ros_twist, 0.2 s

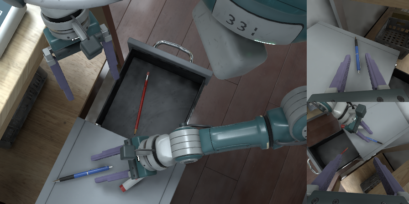R 280 -218 310, 35 27 -90, 78 -62 12, 80. L 421 -165 141, 48 -66 -57, -81 -59 0, 37. Camera 388 -40 965, -18 -9 -98, -40 91 -1

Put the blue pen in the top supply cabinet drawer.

right_twist: {linear: {x: 0.000, y: 0.000, z: 0.000}, angular: {x: 0.00, y: 0.00, z: 0.00}}
right_gripper: {position: 0.080}
left_twist: {linear: {x: -0.001, y: -0.002, z: -0.022}, angular: {x: 0.02, y: 0.01, z: -0.21}}
left_gripper: {position: 0.037}
